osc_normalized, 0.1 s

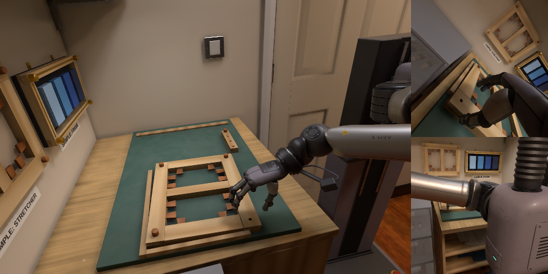R 151 -566 65, 1 -29 -96, -7 -95 29, 61, tips 13 4 104, 20 77 105, 5 78 105, -8 34 55. Base. Camera 513 -708 449, -88 13 -46, 18 98 -8

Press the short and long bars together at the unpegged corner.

[-0.011, 0.009, -0.004, 0.023, -0.028, -0.140, -0.38, 0.000, 0.000, 0.000, 0.000, -0.032, -0.001, 0.000, -0.024, 0.000, 0.000, 0.000, 0.000, 0.000, 0.000, 0.000]
